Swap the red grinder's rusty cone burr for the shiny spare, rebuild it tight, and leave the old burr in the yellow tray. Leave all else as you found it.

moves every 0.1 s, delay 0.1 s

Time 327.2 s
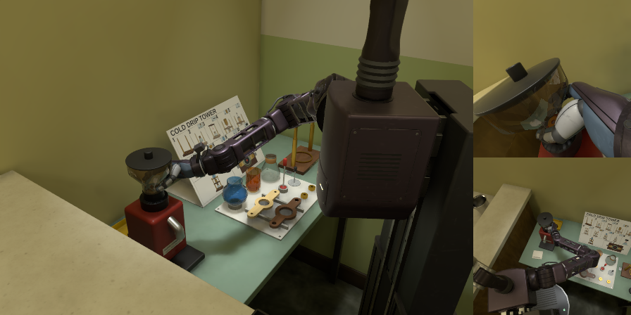C530 R446649469431536437434504575049t513509605i520571605m505571605r492536547l482535543e545616515

R501500499500501500500t500496500i500504500m500504500
R500500498500500500500t501488499i500511500m500511499r500499502l500499502
R501500499t501486499i500512500m500512499r500499503l500498503
R507499505t500491500i500507500m500507500r500498506l500499505
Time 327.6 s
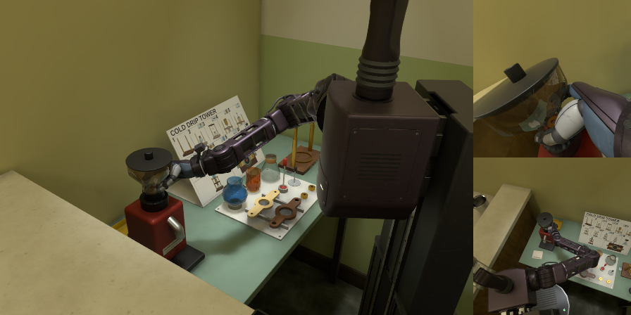C530 R446649469431536437434504575061t512502605i520577606m506577606r492536547l482535543e545616515

R515498512500501500500t500498500r500500504l501499503
R521496518r500500503l500500502
R525494521r500500502l500500501
R530487526l500500501
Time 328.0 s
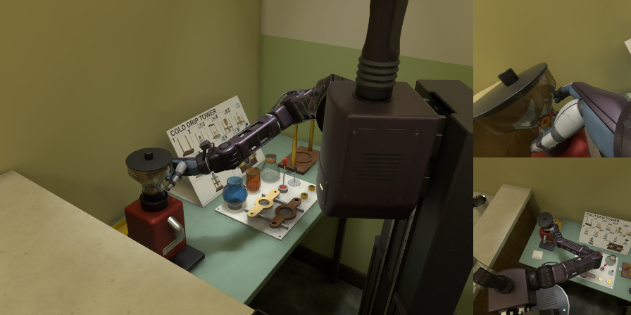C530 R451648473431536438434504575077t513494604i520584605m506584606r492535553l482533548e550612518

R533480530l500500501
R533474530r500500501
R530472526l501500501
R524476519
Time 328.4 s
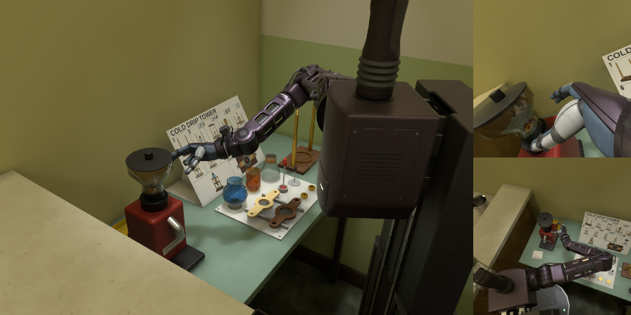C530 R464641485431536438434504575076t513495604i520584605m506584606r492535554l481533549e559594524

R517482514r500499501
R509490508
hold
hold
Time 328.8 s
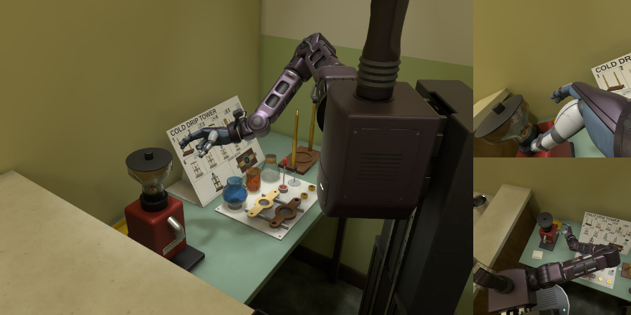C530 R472634491431536437434504575076t513495604i520584605m506584606r492534555l482533550e560575525

hold
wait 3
R499500499
hold
hold
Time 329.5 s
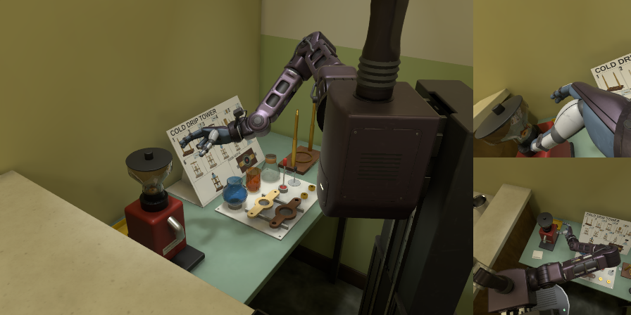C530 R472634492431536437434504575076t513495604i520584605m506584606r492534555l482533550e560574525

hold
hold
hold
hold
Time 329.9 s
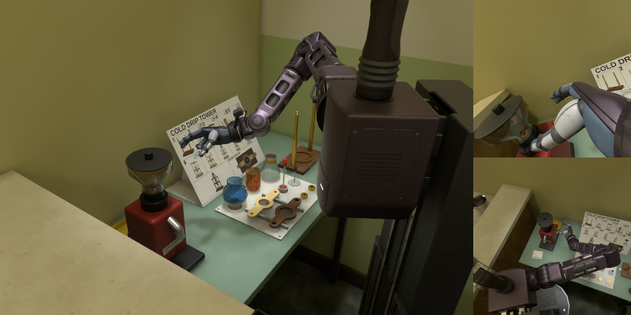C530 R472634492431536437434504575076t513495604i520584605m506584606r492534555l482533550e560575525

hold
hold
hold
hold
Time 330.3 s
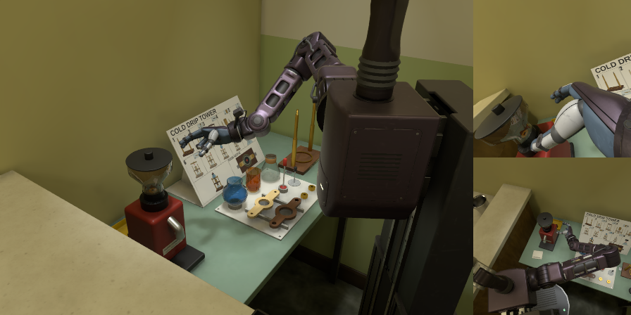C530 R472634492431536437434504575076t513495604i520584605m506584606r492534555l482533550e560575525

done
